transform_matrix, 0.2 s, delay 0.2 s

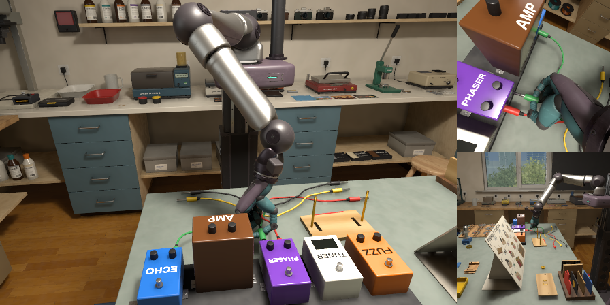R 601 -31 39, 30 34 -89, -7 -93 -37, 0, tips 17 36 105, 18 57 108, 7 45 63, -11 42 56, -22 41 51. Base. Camera 1133 -158 499, -91 8 -41, 10 100 -1
matrix: 0.952 -0.071 0.298 0.601 -0.174 -0.925 0.338 -0.031 0.252 -0.373 -0.893 0.039; gripper: 0.000; thumb: 0.017 0.036 0.105; index: 0.018 0.057 0.108; middle: 0.007 0.045 0.063; ring: -0.011 0.042 0.056; little: -0.022 0.041 0.051
base: 0.000 0.000 0.000

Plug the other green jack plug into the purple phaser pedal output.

matrix: 0.952 -0.070 0.298 0.609 -0.174 -0.925 0.338 -0.031 0.252 -0.374 -0.893 0.038; thumb: 0.021 0.059 0.089; index: 0.025 0.033 0.090; ring: -0.011 0.043 0.055
